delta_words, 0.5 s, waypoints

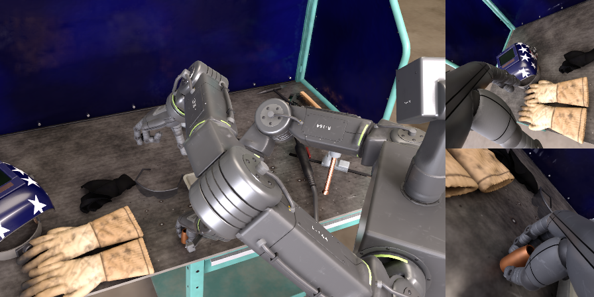R -58 1003 870, -12 98 15, -62 -19 76, 13, tips 13 26 104, 19 52 105, 6 53 105, -9 36 47, -18 35 43. L -100 605 777, 0 100 0, 93 0 -37, 81, tips 13 11 103, 20 -89 104, 6 -90 105, -8 -34 56, -18 -33 50. Camera 1913, 3 62 79, 100 -5 0

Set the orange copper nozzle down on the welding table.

R right 0 tipaway 0 open 4t500499500i500502500m500502500r500500500l501499501 L right 0t500500500i500500500m500500500r500500500l500500500
